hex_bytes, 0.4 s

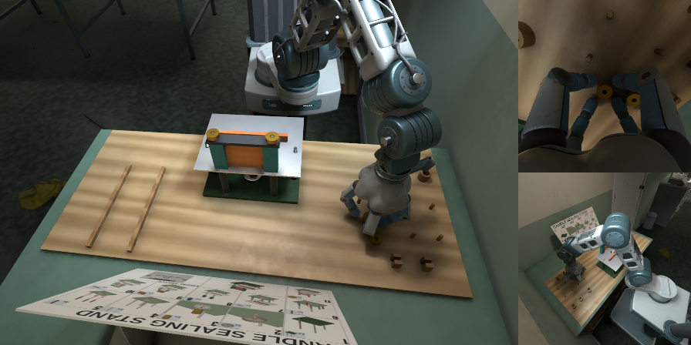R 217 616 351, 0 100 1, -38 1 -92, 41, tips 0 -30 157, 30 0 157, 0 30 157, -30 0 157. Base. Camera 1500, -4 78 62, 100 6 0

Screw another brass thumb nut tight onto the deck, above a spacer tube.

7F77FE816800800800BF8800800800800800800800800800800800800800800800
